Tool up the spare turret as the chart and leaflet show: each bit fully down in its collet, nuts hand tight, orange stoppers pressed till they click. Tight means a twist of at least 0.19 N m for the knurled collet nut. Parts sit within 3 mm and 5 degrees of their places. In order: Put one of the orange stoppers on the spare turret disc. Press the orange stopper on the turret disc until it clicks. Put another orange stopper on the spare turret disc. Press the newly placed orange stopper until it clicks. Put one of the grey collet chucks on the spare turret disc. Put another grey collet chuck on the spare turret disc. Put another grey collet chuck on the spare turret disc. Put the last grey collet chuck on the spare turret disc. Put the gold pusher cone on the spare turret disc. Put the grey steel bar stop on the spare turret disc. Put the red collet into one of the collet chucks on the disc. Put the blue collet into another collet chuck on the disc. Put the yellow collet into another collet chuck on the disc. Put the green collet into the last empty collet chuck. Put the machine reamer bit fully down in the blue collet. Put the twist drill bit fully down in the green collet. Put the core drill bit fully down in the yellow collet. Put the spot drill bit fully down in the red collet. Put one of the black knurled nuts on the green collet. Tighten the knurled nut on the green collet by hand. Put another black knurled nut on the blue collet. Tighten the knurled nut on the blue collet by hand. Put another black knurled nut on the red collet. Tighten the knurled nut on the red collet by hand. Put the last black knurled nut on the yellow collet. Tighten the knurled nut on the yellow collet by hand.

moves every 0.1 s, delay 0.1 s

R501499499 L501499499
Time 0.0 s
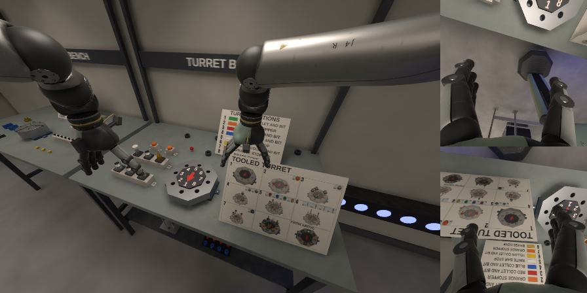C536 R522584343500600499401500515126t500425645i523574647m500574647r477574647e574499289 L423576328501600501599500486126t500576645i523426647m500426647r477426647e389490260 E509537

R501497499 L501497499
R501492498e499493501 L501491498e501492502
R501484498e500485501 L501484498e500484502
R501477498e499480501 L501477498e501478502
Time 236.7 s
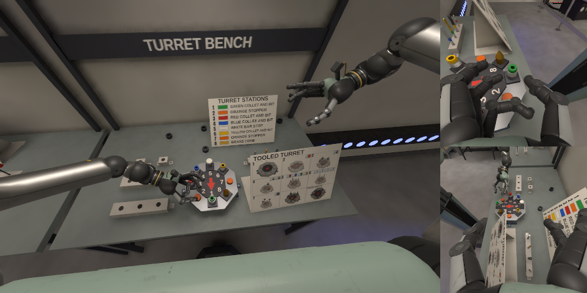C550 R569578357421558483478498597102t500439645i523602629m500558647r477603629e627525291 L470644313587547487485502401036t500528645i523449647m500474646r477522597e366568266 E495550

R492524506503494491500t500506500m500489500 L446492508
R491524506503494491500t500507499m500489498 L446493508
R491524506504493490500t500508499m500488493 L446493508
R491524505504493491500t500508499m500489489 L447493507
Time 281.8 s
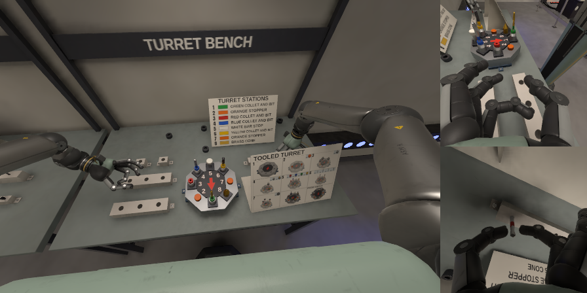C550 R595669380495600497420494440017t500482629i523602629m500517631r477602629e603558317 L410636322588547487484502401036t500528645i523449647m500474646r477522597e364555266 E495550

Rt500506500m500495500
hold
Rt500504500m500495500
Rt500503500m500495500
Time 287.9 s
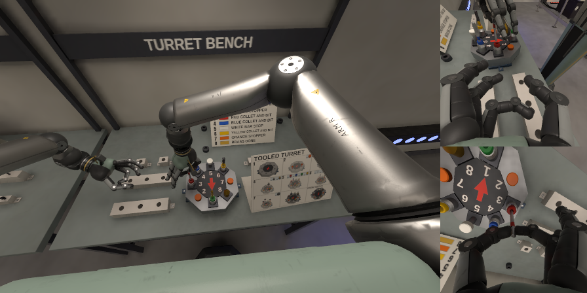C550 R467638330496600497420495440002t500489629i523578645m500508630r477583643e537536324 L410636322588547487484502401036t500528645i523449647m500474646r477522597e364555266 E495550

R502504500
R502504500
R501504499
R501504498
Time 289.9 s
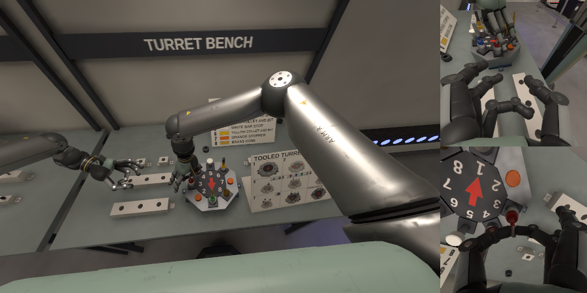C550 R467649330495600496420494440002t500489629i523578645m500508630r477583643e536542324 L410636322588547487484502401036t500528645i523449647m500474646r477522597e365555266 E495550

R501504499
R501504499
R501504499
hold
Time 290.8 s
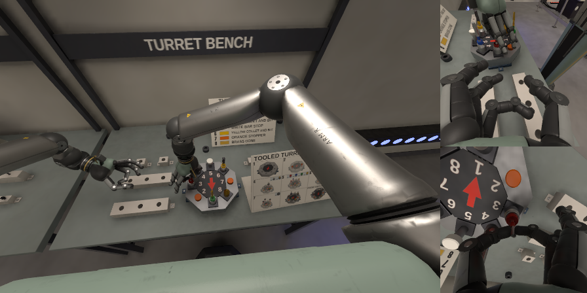C550 R467651330495600496420494440002t500489629i523578645m500508630r477583643e535544324 L410636322588547487484502401036t500528645i523449647m500474646r477522597e365555266 E495550

hold
hold
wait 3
R501500499t500513491m500479484r500504498
R502501499t500504498m500493497r500501499
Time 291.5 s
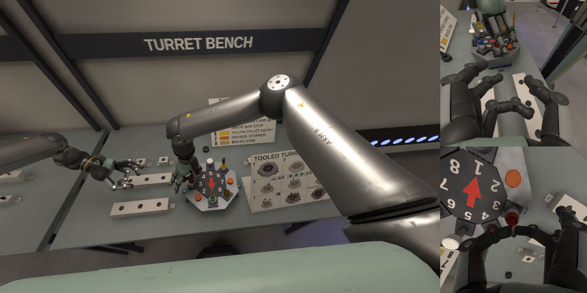C550 R467651330495600496420494440002t500489629i523578645m500508630r477584643e535544324 L410636322588547487484502401036t500528645i523449647m500474646r477522597e364555266 E495550

R502502499500501500500t500499500m500499500r500499500
Rm500501500
Rt500499500r500500501
R501500499t500499500m500501500r500502499
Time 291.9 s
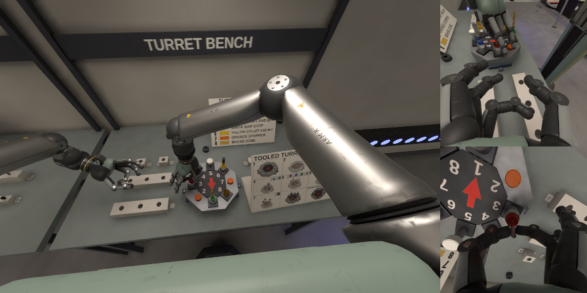C550 R467652330495600496420494441005t500487629i523578645m500510631r477583643e535544324 L410636322588547487484502401036t500528645i523449647m500474646r477522597e364555266 E495550

Rt500496500i500505498m500504500r500504498
Rt500492501i500511494m500508500r500509494
Rt500493500i500517491r500512492
Rt500497500i500516490m500504500r500513491
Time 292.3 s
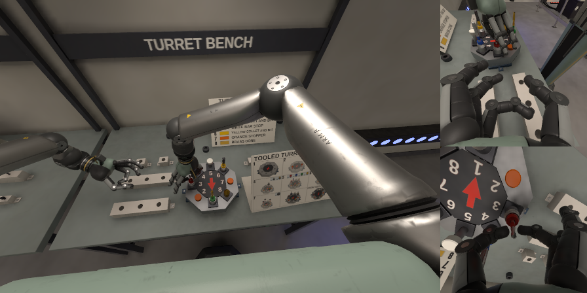C550 R467652330495600496420494441015t500482629i523585641m500515631r477589640e535544324 L410636322588547487484502401036t500528645i523449647m500474646r477522597e365555266 E495550

Ri500512491m500501500r500509493
Rt500501500i500505496r500505495
R502499499r500504496
R503499499r500504496
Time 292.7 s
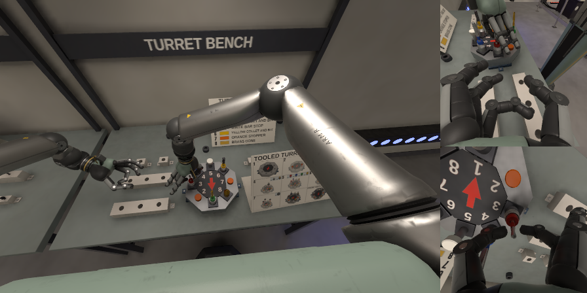C550 R467652330495600496420494441019t500481629i523597634m500518631r477599633e535544324 L410636322588547487484502401036t500528645i523449647m500474646r477522597e365555266 E495550

Ri500504496r500502498
hold
Ri500503497
Ri500502498r500502498
R501490499 L501492499
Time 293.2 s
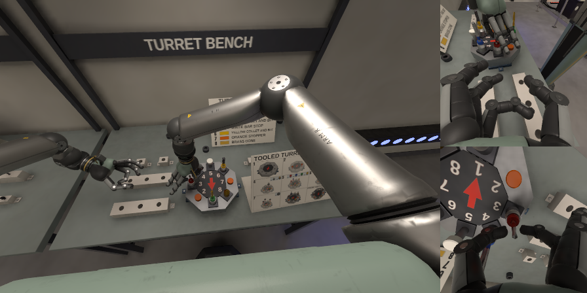C550 R467652330495600496420494441018t500481629i523599632m500518631r477596634e536544324 L410636322588547487484502401036t500528645i523449647m500474646r477522597e364555266 E495550

R501475499 L501479499
R505461498r500504496 L501471499
R511455496i500503498r500505496 L502471498
R522457495 L502478498
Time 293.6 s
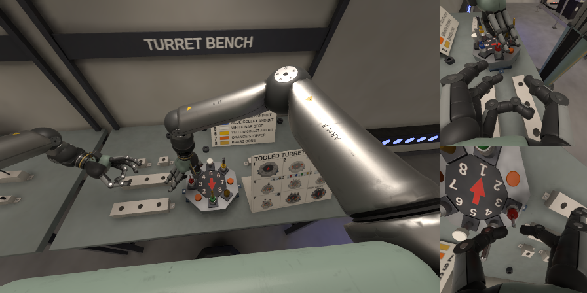C550 R468640330495600496420494441018t500481629i523598633m500518631r477595636e541536325 L410627322588547487485502401036t500528645i523449647m500474646r477522597e363550262 E495550

R534466494i500504496r500505496e533476501 L502490499
R544476493i500503497r500504496e540479500 L502497500
R549486492r500503497
R551493491r500503497 L502499499
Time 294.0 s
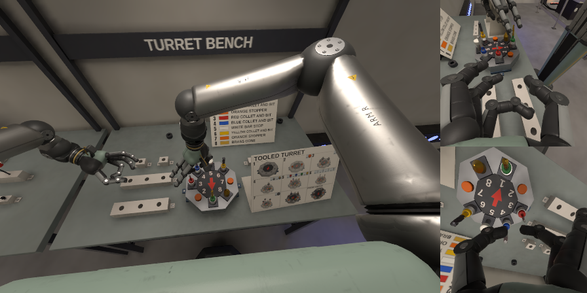C550 R484627328495600496420494441018t500481629i523602630m500518631r477599632e559527325 L410623322588547487484502401036t500528645i523449647m500474646r477522597e363550263 E495550

R552496491r500503498
R551498490
R552500490r500503497
R552500491e545497487
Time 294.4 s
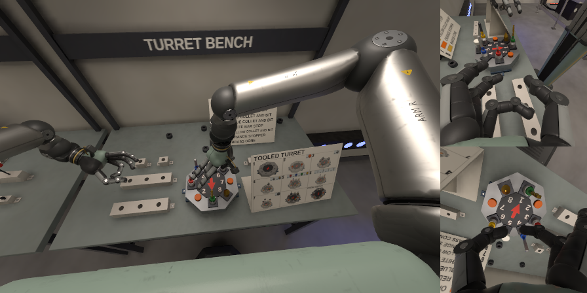C550 R505625324495600496420494441018t500481629i523602629m500518631r477601631e581526323 L410623322588546487484502401036t500528645i523449647m500474646r477522597e363550262 E495550

R552500492
R552499491
R552500490
R552500491
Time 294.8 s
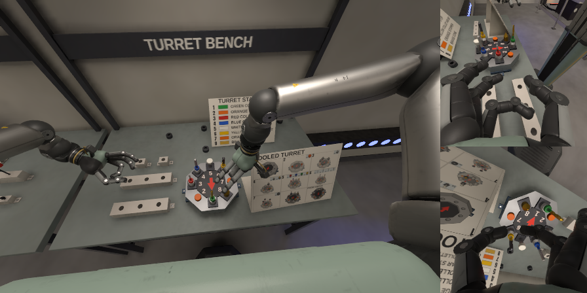C550 R527625321495600496420493441018t500481629i523602629m500518631r477602629e602526314 L410623322588546487484502401036t500528645i523449647m500474646r477522597e362550263 E495550

R553502491e546505470
R552506491
R549511492
R540517493
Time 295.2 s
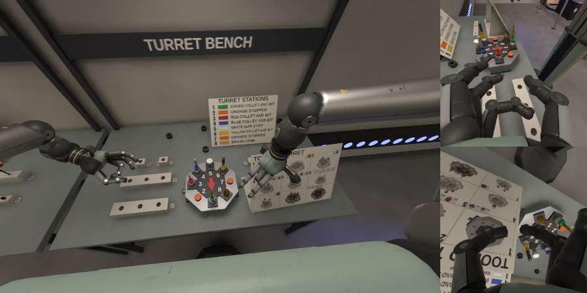C550 R547627318495600496420493441018t500481629i523602629m500517631r477602629e617529304 L410623322588546487484502401036t500528645i523449647m500474646r477522597e362550263 E495550

R527523495
R515520497
R506509499
R501501499
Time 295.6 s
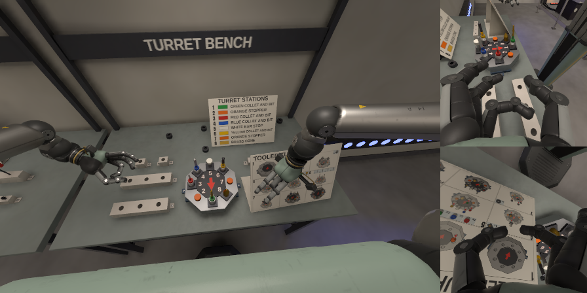C550 R560636316495600496420493441018t500481629i523602629m500518631r477602629e627536296 L410623322588547487484502401036t500528645i523449647m500474646r477522597e362550263 E495550

hold
hold
hold
hold
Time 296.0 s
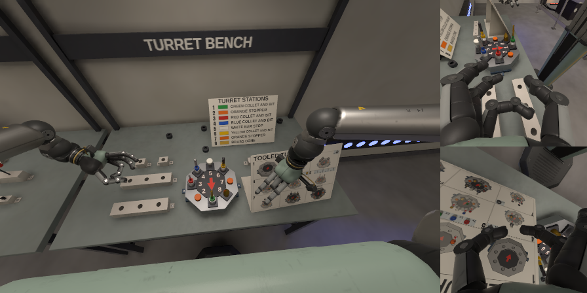C550 R560636316495600496420494441018t500481629i523602629m500518631r477602629e627536296 L410623322588546487484502401036t500528645i523449647m500474646r477522597e362550263 E495550

B499501496
B498504489
B496507481
B494510474
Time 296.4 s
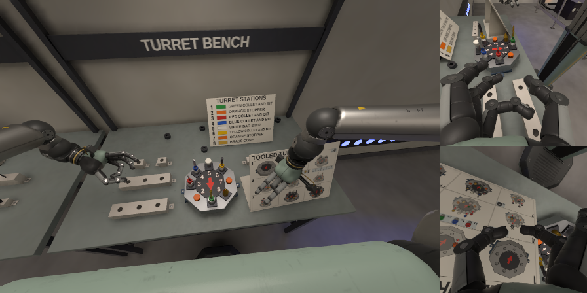C550 R560636316495600496420493441018t500481629i523602629m500517631r477602629e627536295 L410623322588547487484502401036t500528645i523449647m500474646r477522597e362550262 E495550

B492513466
B491516459
B489518452
B488520445
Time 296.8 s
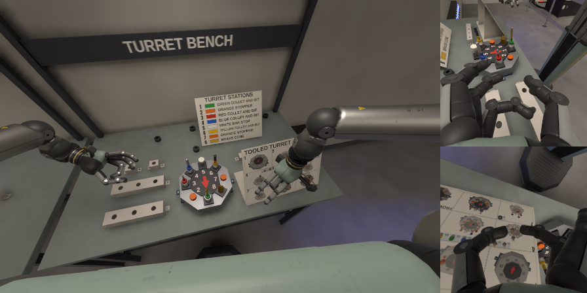C550 R560636316495600496420494441018t500481629i523602629m500517631r477602629e627536295 L410623322588547487484502401036t500528645i523449647m500474646r477522597e362550263 E495550

B487523439
B487525435
B486527431
B485529424
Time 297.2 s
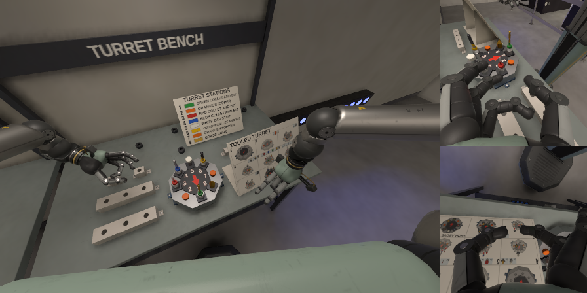C550 R560636316495600496420493441018t500481629i523602629m500517631r477602629e627536296 L410623322588547487484502401036t500528645i523449647m500474646r477522597e362550263 E495550

B484529423
B484530420
B483532417
B483532416
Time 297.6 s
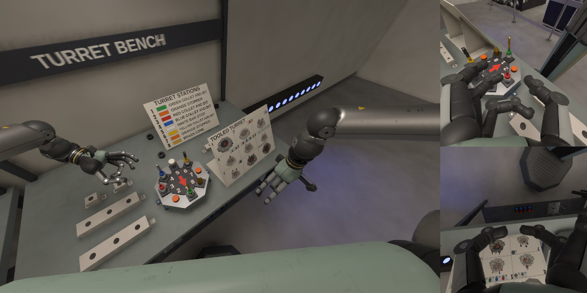C550 R560636316495600496420493441018t500481629i523602629m500517631r477602629e627536296 L410623322588547487484502401036t500528645i523449647m500474646r477522597e362550263 E495550

B483531418
B484531418
B484531420
B484530421
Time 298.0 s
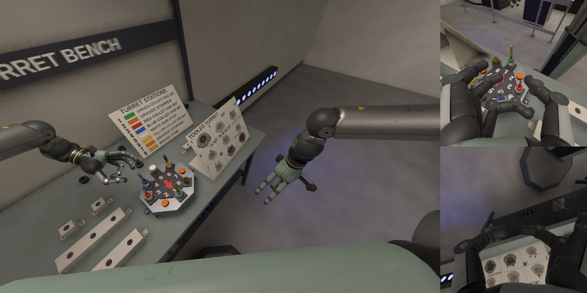C550 R560636316495600496420494441018t500481629i523602629m500517631r477602629e627536296 L410623322588547487484502401036t500528645i523449647m500474646r477522597e362550263 E495550

B484529424
B485528427
B486526431
B487524436
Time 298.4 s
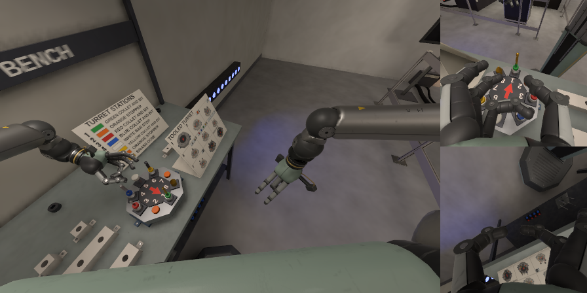C550 R560636316495600496420494441018t500481629i523602629m500518631r477602629e627536296 L410623322588546487484502401036t500528645i523449647m500474646r477522597e362550263 E495550

B488522441
B489520448
B490517454
B491514461
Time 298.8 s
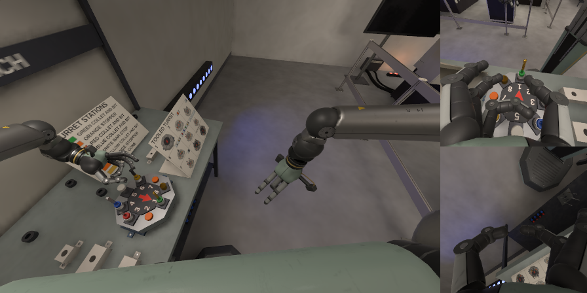C550 R560636316495600496420494441018t500481629i523602629m500517631r477602629e627536296 L410623322588546487484502401036t500528645i523449647m500474646r477522597e363550263 E495550

B493512469
B495509476
B497506483
B498503492
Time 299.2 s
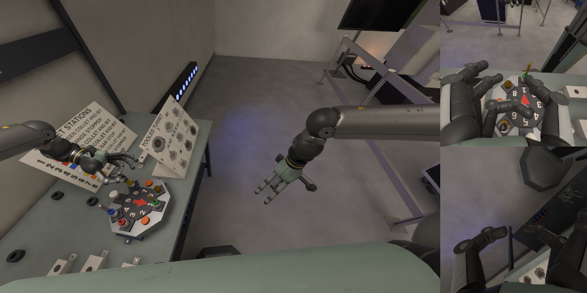C550 R560636316495600496420494441018t500481629i523602629m500518631r477602629e627536296 L410623322588546487484502401036t500528645i523449647m500474646r477522597e363550264 E495550

hold
hold
hold
E510500
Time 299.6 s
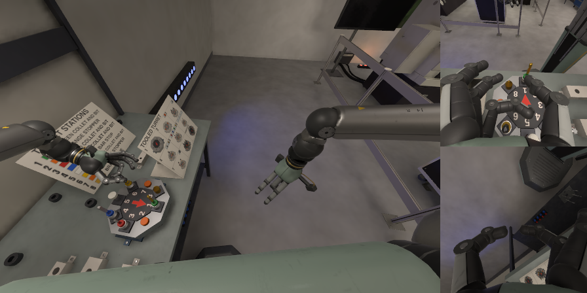C550 R560636316495600496420494441018t500481629i523602629m500518631r477602629e627536296 L410623322588546487484502401036t500528645i523449647m500474646r477522597e362550263 E495550

E535500
E568500
E597500
E612500
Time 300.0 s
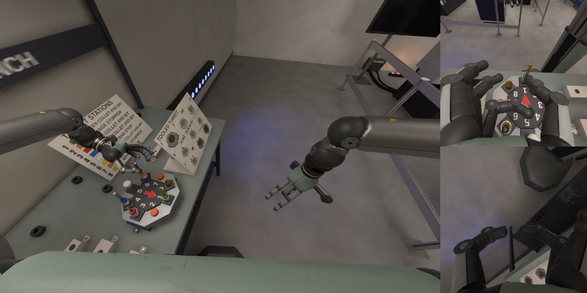C550 R578636301494600497408494461018t500481629i523602629m500517631r477602629e638536265 L433623341582546467462502407036t500528645i523449647m500474646r477522597e373550294 E508550

E607500
E584500
hold
hold
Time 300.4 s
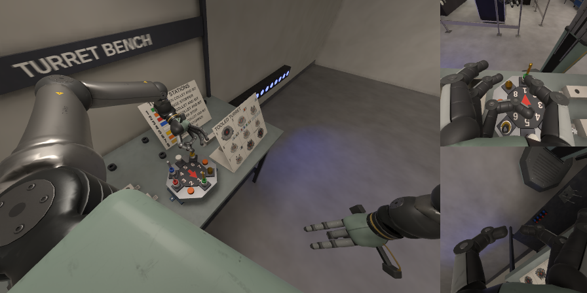C550 R598636268494600499400494497018t500481629i523602629m500518631r477602629e641536213 L477623358565546440431502428036t500528645i523449647m500474646r477522597e405550337 E530550

hold
hold
hold
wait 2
L490502500503500502500t500503500i500466494m500497500r500483532
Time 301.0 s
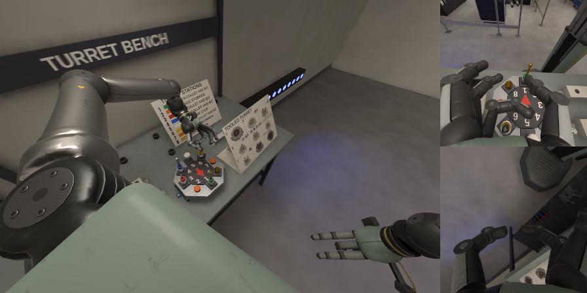C550 R599636264494600500400494502018t500481629i523602629m500518631r477602629e640536207 L483623359562546437428502431036t500528645i523449647m500474646r477522597e410550341 E532550

L480506501506499504500t500507500i500450484m500494500r500426553
L471509503508499505500t500510500i500461486m500491500r500378524
L465511504510499506500i500480488
L463512505511499506500t500505500i500492493r500441479
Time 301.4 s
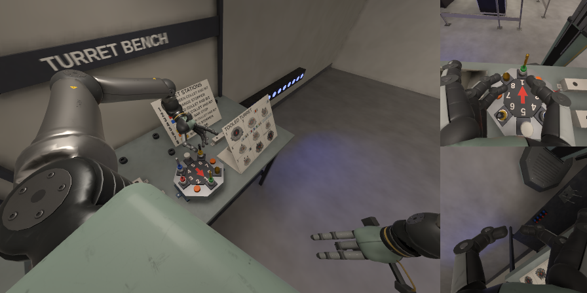C550 R599636264494600500400494502018t500481629i523602629m500518631r477602629e640536206 L474627361559556442428504430050t500534645i523403634m500467646r477433648e404548337 E532550

L461513505511499506500i500496496r500482488
L460515506511499506500i500497497r500494495
L460516506511500506500
L458517506511500506500i500497498
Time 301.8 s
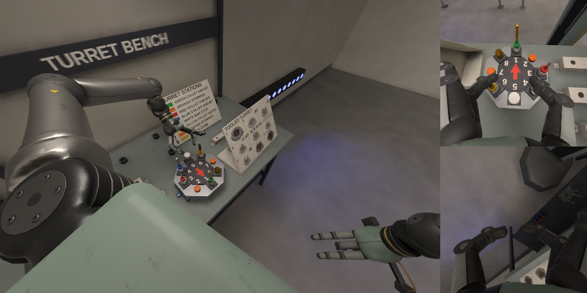C550 R599636264494600500400494502018t500481629i523602629m500518631r477602629e640536207 L457634364555569453429509430055t500538645i523401632m500465646r477398630e396549331 E532550

L457519506511501505500
L456520506511502503500i500497497
L454521506511503502500
L452520505510504501500i500499499
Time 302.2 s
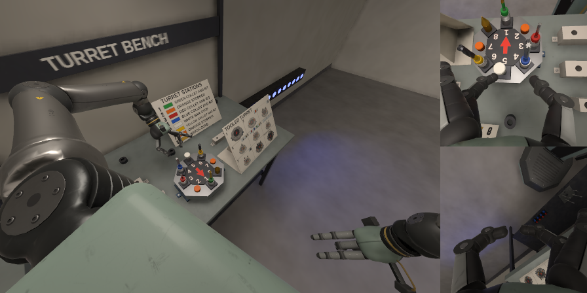C550 R599636264494600500400494502018t500481629i523602629m500517631r477602629e640536207 L437643367550579465427516433056t500538645i523398630m500464646r477398629e390551325 E532550

L452519504509504501500
L452519504509505501500
L454518504509505502500
L454518503509505504500
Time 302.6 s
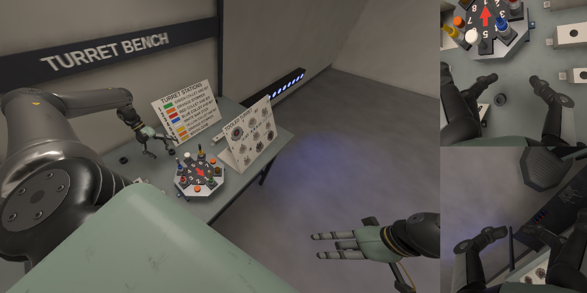C550 R599636264494600500400494502018t500481629i523602629m500517631r477602629e640536207 L416652369547584472423524441056t500538645i523397629m500464646r477398629e388553323 E532550

L452518503509505507500
L452516504509506508500
L452515504508506509500
L452514504508506510500
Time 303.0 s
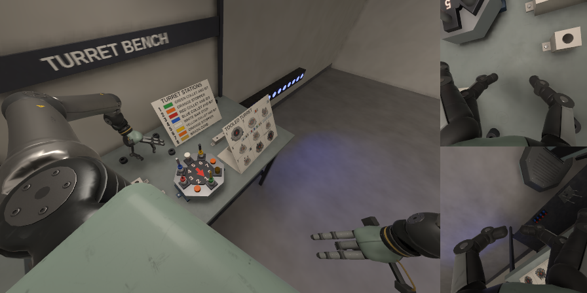C550 R599636264494600500400494502018t500481629i523602629m500517631r477602629e640536207 L395660371536591480416523451056t500538645i523397629m500464646r477398629e388555323 E532550

L453513504509507511500
L451512504509508511500
L451512505509508512500
L453512506509508512500
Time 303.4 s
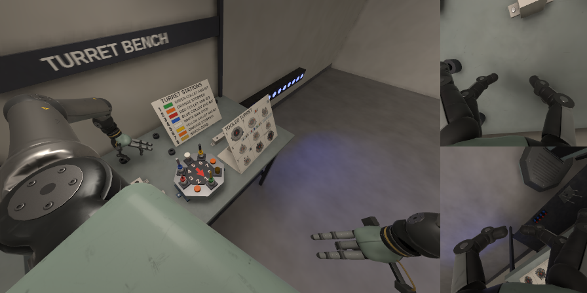C550 R599636264494600500400494502018t500481629i523602629m500517631r477602629e640536207 L373666374520597489408514463056t500538645i523397629m500464646r477398629e388556322 E532550

L456512506509508512500
L464510505507507511500
L472508503506505509500
L486504502
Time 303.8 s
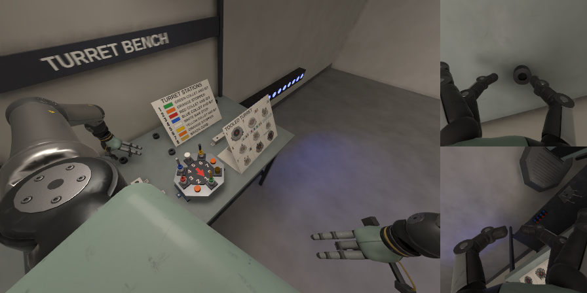C550 R600636264494600500400494502018t500481629i523602629m500517631r477602629e641536207 L355672376503600498403502474056t500538645i523397629m500464646r477398629e388558322 E532550

hold
hold
hold
hold
hold
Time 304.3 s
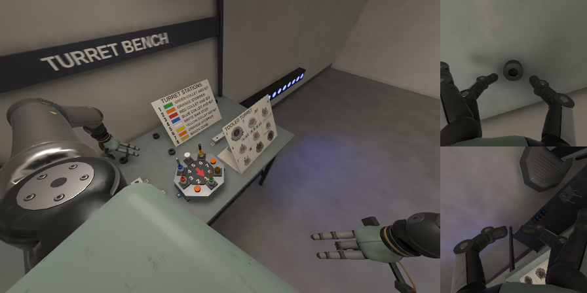C550 R600636264494600500400494502018t500481629i523602629m500517631r477602629e640536207 L353673377500600500403500475056t500538645i523397629m500464646r477398629e388558322 E532550

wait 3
L501503499t500499500m500501500
L501508499t500494499i500502502m500508499r500502502
L501512499t500499500i500499500m500501500r500499500
L501513499t500496500i500501501m500506500r500501501
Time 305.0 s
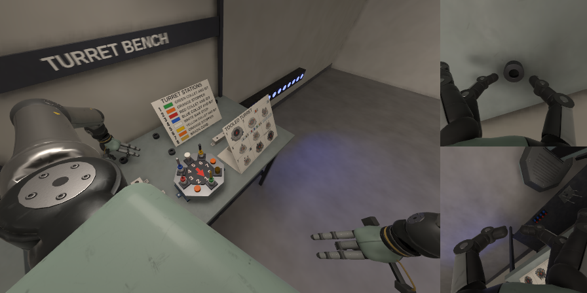C550 R600636264494600500400494502018t500481629i523602629m500518631r477602629e640536207 L353675377500600500403500475050t500535645i523398630m500468646r477398630e389560323 E532550

L501511498500501501500t500501501i500500499m500498501r500500499
L500508498t500501500
L500504498501500500500i500497497m500497500r500497497
hold
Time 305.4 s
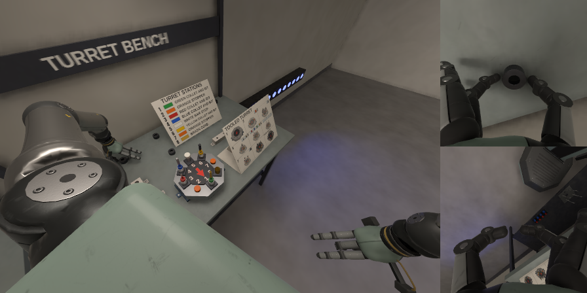C550 R599636264494600500400494502018t500481629i523602629m500517631r477602629e640536207 L353680377499600499403499476050t500535645i523401632m500468647r477401632e391562324 E532550

Li500496496r500496496
Li500496496r500496496
Lt500498500i500497498m500502500r500497498
Lt500495500m500505500
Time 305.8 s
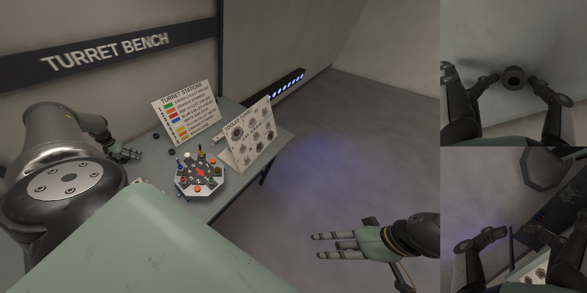C550 R600636264494600500400494502018t500481629i523602629m500518631r477602629e641536207 L353680377500600500403500476052t500536645i523400632m500466646r477400632e390562324 E532550

Lt500492500m500508500
Lt500489500m500510500
Lt500497499m500504499
Lt500487496i500503503m500520493r500503503
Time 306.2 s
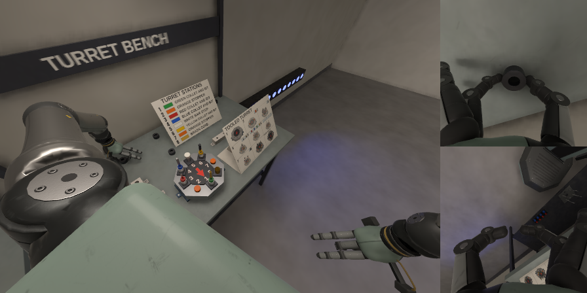C550 R600636264494600500400494502018t500481629i523602629m500518631r477602629e640536207 L353680377500600500403500476038t500529645i523398629m500473647r477398629e390562324 E532550

Lt500475490i500506505m500538482r500506505
Lt500467485i500506505m500546473r500506505
Li500506505m500545474r500506505
Lt500467486i500506505m500546474r500506505
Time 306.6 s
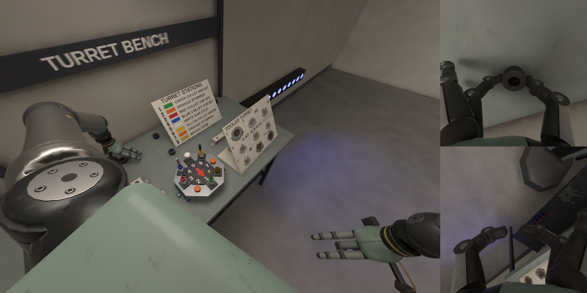C550 R600636264494600500400494502018t500481629i523602629m500517631r477602629e641536207 L353680377500600500403500476034t500527644i523403634m500476645r477403634e390562324 E532550

Li500507505r500507505
Lm500546473
hold
Li500504503r500504503
Li500505503r500505503
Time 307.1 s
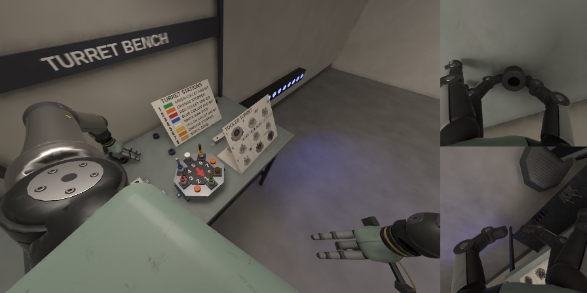C550 R600636264494600500400494502018t500481629i523602629m500518631r477602629e641536207 L353680377500600500403500476033t500527644i523411640m500476646r477411640e390562324 E532550

Li500503502r500503502
L500498499
hold
hold
L507491501
